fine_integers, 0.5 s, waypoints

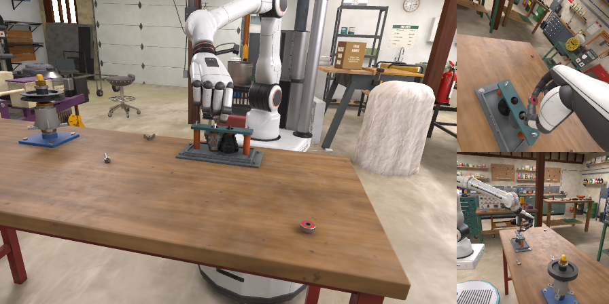R 541 35 114, 2 0 -100, 69 73 2, 11, tips 25 45 154, 25 89 156, 9 64 89, -15 61 79, -31 60 72. Base. Camera 1264 429 334, -84 -41 -35, -46 89 5
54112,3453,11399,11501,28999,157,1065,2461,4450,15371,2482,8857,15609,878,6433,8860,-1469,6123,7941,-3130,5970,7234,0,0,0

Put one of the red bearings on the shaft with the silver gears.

51585,908,10743,10747,29502,-34,0,2529,5233,15088,2584,8058,15290,881,6436,8852,-1462,6109,7943,-3034,5918,7268,6,-14,0
